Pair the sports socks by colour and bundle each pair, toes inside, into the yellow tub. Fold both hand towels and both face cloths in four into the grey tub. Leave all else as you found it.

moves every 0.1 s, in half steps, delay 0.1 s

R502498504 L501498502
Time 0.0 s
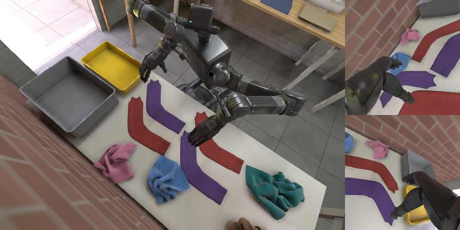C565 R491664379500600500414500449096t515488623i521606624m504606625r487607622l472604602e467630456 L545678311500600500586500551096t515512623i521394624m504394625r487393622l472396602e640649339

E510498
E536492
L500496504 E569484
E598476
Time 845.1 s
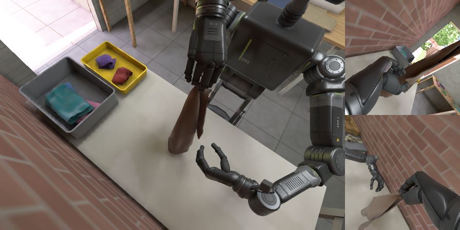C565 R526581310499598480496480402000t510547621i518552624m503556626r488545619l472551609e507555418 L541642284482520596597490521026t515474624i521433625m504433625r488432622l473429609e644639276

L491494505
hold
hold
hold
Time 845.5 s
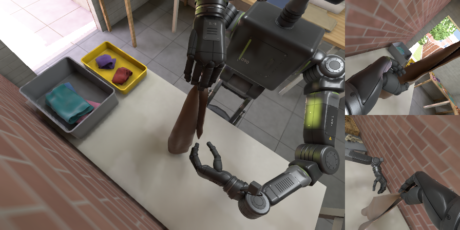C565 R526581310500598480496480402000t510547621i518552624m503556626r488545619l472551609e507555418 L537641286489520597598489514027t515474624i521433625m504433625r488432622l473429609e636637276

hold
L503500500
hold
L504498502
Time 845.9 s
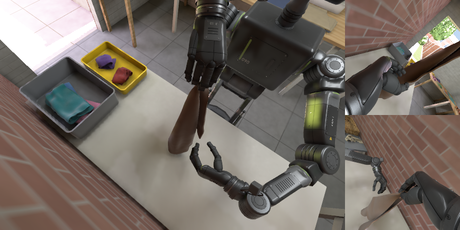C565 R526581310500598480496480402000t510547621i518552624m503556626r488545619l472551609e507555418 L538641285489520597598489514027t515474624i521433625m504433625r488432622l473429609e637637276

hold
hold
hold
hold
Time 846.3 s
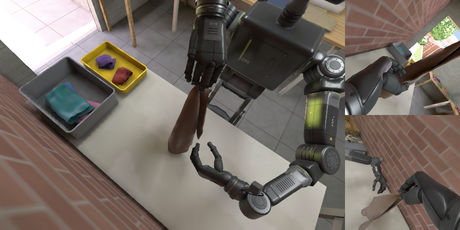C565 R527581310500598480496480402000t510547621i518552624m503556626r488545619l472551609e507555418 L538641285489520597598489514027t515474624i521433625m504433625r488432622l473429609e637637276

hold
hold
hold
hold
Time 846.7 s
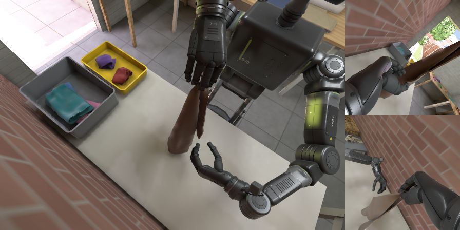C565 R526581310500598480496480402000t510547621i518552624m503556626r488545619l472551609e507555418 L538641285489520597598489514027t515474624i521433625m504433625r488432622l473429609e637637276

hold
hold
hold
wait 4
L500502523
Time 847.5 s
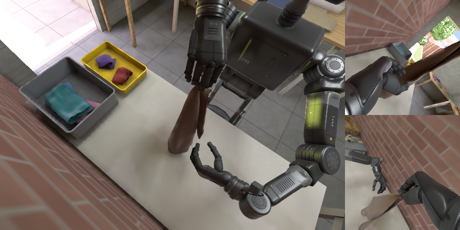C565 R526581310500598480496480402000t510547621i518552624m503556626r488545619l472551609e507555418 L538641285489520597598489514027t515474624i521433625m504433625r488432622l473429609e637637276

L499506544
L500510551
L499508547
L498508542
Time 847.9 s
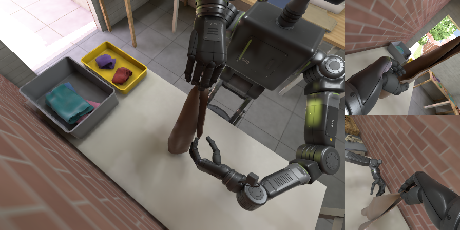C565 R526581310500598480496480402000t510547621i518552624m503556626r488545619l472551609e507555418 L537643292489520597598489514027t515474624i521433625m504433625r488432622l473429609e639640277

L499504537
L500504526
L501502517
hold
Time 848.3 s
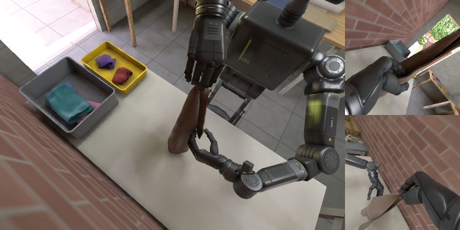C565 R526581310500598480496480402000t510547621i518552624m503556626r488545619l472551609e507555418 L537644299489520597598489514027t515474624i521433625m504433625r488432622l473429609e641642277

hold
hold
Lt500499500r500505500l500505500
Lt501491498i500504499m500502499r500506500l500506500
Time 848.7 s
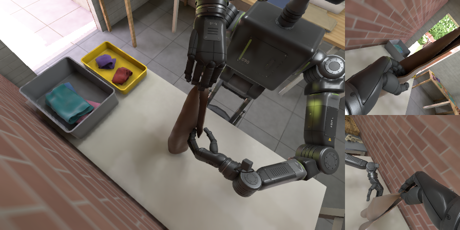C565 R526581310500598480496480402000t510547621i518552624m503556626r488545619l472551609e507555418 L537644300489519597598489514027t515474624i521433625m504433625r488432622l473429609e641642277

Lt500498500i500502500m500502500r500502500l500501500
Lt500494499i500502500r500502500l500503500
Lt501486496i500507498m500504499r500502500
Lt500499500i500501500m500501500r500501500l500502500
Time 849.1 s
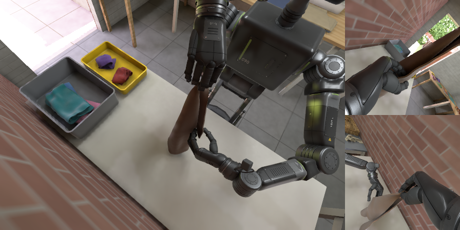C565 R526581310500598480496480402000t510547621i518552624m503556626r488545619l472551609e507555418 L537644300489520597598489514020t515470624i521435625m504434625r488436622l473433609e641642277

Lt500494498i500504499m500503499r500503500l500503500
Lt501486495i499508498m500505499
Lt503473487i499515494m500508497
Lt503479490i499512496m500507498r500502500l500502500
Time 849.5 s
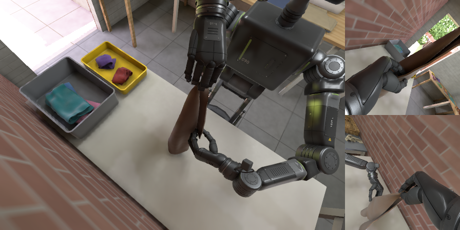C565 R526581310500598480496480402000t510547621i518552624m503556626r488545619l472551609e507555418 L537644300489520597598489514004t516459621i521441624m504438624r488440622l473438609e641642277

Lt503479489i500513495m500507498r500502500l500502500
Lt503479489i500514495r500502500l500502500
Lt503478489i500515495m501507498r500503500l500502500
Lt503477489l500502500
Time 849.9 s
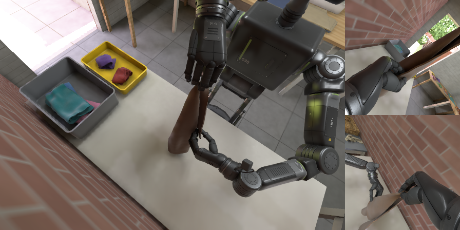C565 R526581310500598480496480402000t510547621i518552624m503556626r488545619l472551609e507555418 L537644300489520597598489514001t516457621i521442624m504441624r488443622l473440609e641642277

Li499516494m500508497r500502500l500502500
Lt503476488i499517494r500502500l500503500
Lt503475487m500509496
Lm501509497r500502500
Li498518493l500501500
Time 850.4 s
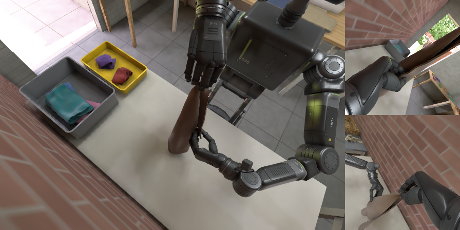C565 R526581310500598480496480402000t510547621i518552624m503556626r488545619l472551609e507555418 L537644300489520597598489514000t517457622i522442625m504442624r488446622l473444609e641642277

Lt502474487l500501500
Lm500510496r500501500
Lt503473486i499519492r500501500l500501500
Lt503473486l500501500
Lr500501500l500501500
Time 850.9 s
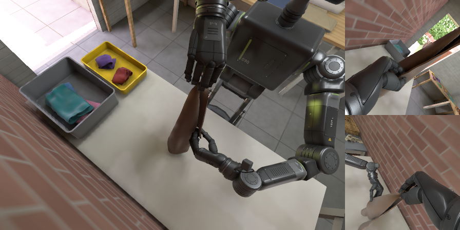C565 R526581310500598480496480402000t510547621i518552624m503556626r488545619l472551609e507555418 L537644300489520597598489514000t517457622i522442625m503442625r488447622l473445609e641642277

Ll500501500
hold
hold
hold
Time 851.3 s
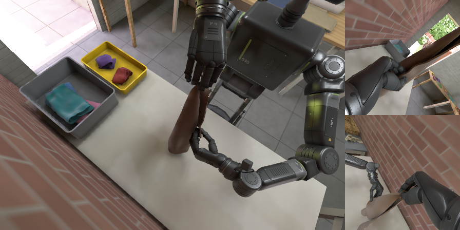C565 R526581310500598480496480402000t510547621i518552624m503556626r488545619l472551609e507555418 L537644300489520597598489514000t518457622i524442625m503442625r488448622l473446609e641642277

hold
hold
hold
hold
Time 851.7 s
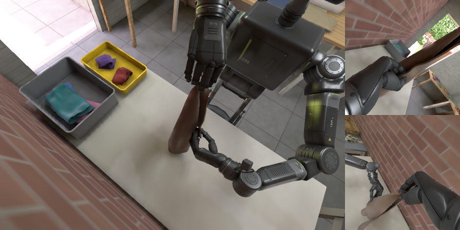C565 R526581310500598480496480402000t510547621i518552624m503556626r488545619l472551609e507555418 L537644300489520597598489514000t518457622i524442625m503442625r488448622l473446609e641642277

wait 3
R502496509499504498500 L504494499496500501500
R502496516499508498500e496504511 L509488495491500502500
R505496522499510496500e493508513 L513484494488498502500
R503496523499510496500e492508516 L513482494487498503500e517476489
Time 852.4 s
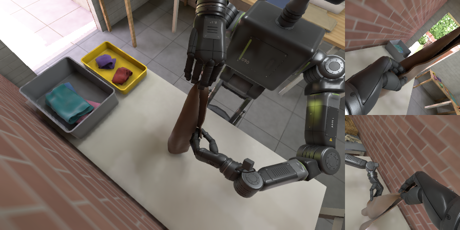C565 R526581312500598480494480402000t510547621i518552624m503556626r488545619l472551609e507555419 L537644299488522597598490514000t518457622i524442625m503442625r488448622l473446609e642641277

R503496526499512496500e495506519 L515480493487498503500
R504496527498514494500e493506521 L515476490484498502500
R505498529498516494500e492510522 L517474489483496504500
R505498532498518494500e489514522 L518470488481496505500
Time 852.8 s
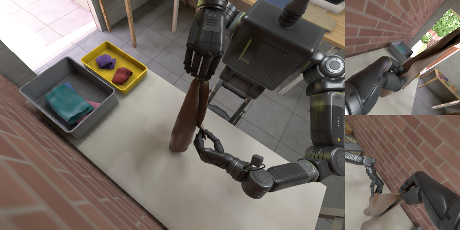C565 R527581316501598479485479403000t510547621i518552624m503556626r488545619l472551609e505556423 L540640298486532594598493517000t518457622i524442626m503442625r488448622l473446609e646636275

R505498535498518494500e488516520 L521468491480496503500t501473486
R505500535497518492500e486516521 L519466492478496502500
R506502536497520492500e487518518 L519464492477494503500
R506502536497520492500e488518517 L519462492477494503500m501511495r500501500
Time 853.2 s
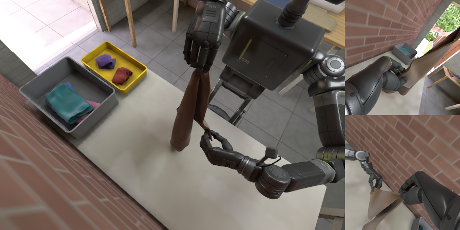C565 R527581323503597477472478406000t510547621i518552624m503556626r488545619l472551609e502560428 L544635295483545588598498521000t518457622i524442626m503442625r488448622l473446609e651630273

R506504536497522492500e489518519 L523458490477494503500
R509504537497522492500e493512521 L522456493477494503500
R511506537497522492500e495510519 L522456495474492503500l500501500
R510506535495522494500e492514516 L520454497474492503500t501473485
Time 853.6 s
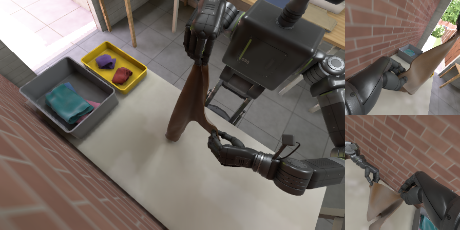C565 R528583330505596473457478412000t510547621i518552624m503556626r488545619l472551609e500563432 L547627293478558578597503525000t518457622i524441626m503442625r488449622l473446609e656622272

R510510535495522494500e490516510 L520452497474492503500
R509510534494522492500e490516510 L520452497473492501500
R509510531495522494500e496508511 L518452501474492500500
R511510530495522494500 L518452501474490500500
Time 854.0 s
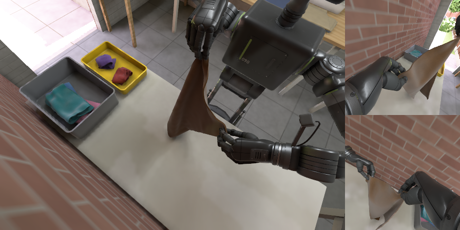C565 R530584337505595469443477421000t510547621i518552624m503556626r488545619l472551609e498566435 L551618291473572564595509530000t519456622i524441626m503443625r488449622l473447609e661613272

R512510528493522495500e501502507 L517454502476490502500
R513510526493522495500e497504502 L517454502476492502500t501474486i496521491
R512512524493520495500 L515454503477492500500
R512512521495518497500 L512456506479490499500
